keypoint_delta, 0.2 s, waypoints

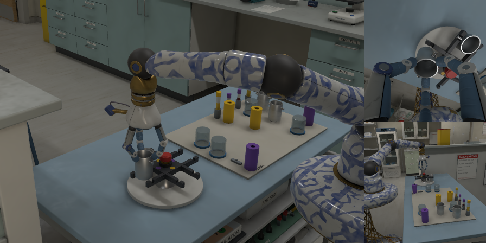R -84 619 1073, 0 100 1, 68 0 73, 40, tips 0 -26 146, 26 15 146, -24 15 146. Base. Camera 764, 1 44 90, 100 -3 0

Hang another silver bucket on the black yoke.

R500520500510501511489501489t500533481i460474469m540476469 B500500500
